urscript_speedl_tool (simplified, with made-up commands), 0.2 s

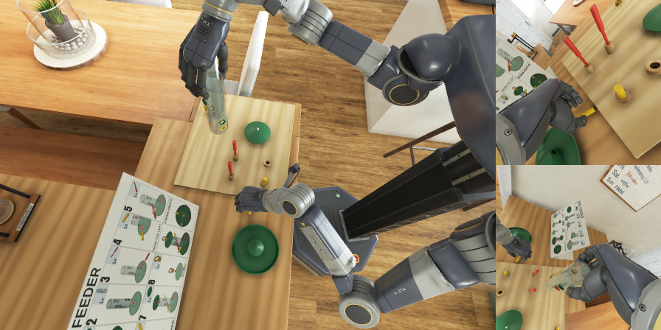R -69 423 398, 1 100 0, -59 1 -81, 50, tips 15 13 125, 21 78 125, 4 78 125, -12 71 122, -28 72 109. L 35 782 225, -1 100 -1, 93 0 -37, 26, tips 15 -26 124, 21 -68 126, 4 -67 125, -12 -68 122, -28 -70 109. Base. Camera 829, 2 91 42, 100 -3 0

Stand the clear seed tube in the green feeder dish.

right: speedl(in_tool([0.000, 0.000, 0.000, 0.00, 0.00, 0.00]), a=5)
right: rq_move(162)
right: set_thumb([0.000, 0.000, 0.000])
right: set_index([0.000, 0.000, 0.000])
right: set_middle([0.000, 0.000, 0.000])
right: set_ring([0.000, 0.000, 0.000])
right: set_little([0.000, 0.000, 0.000])
left: speedl(in_tool([0.000, 0.001, 0.065, -0.01, 0.03, 0.02]), a=5)
left: rq_move(186)
left: set_thumb([0.000, 0.000, 0.000])
left: set_index([0.000, 0.000, 0.000])
left: set_middle([0.000, 0.000, 0.000])
left: set_ring([0.000, 0.000, 0.000])
left: set_little([0.000, 0.000, 0.000])
set_base([0.000, 0.000, 0.00])
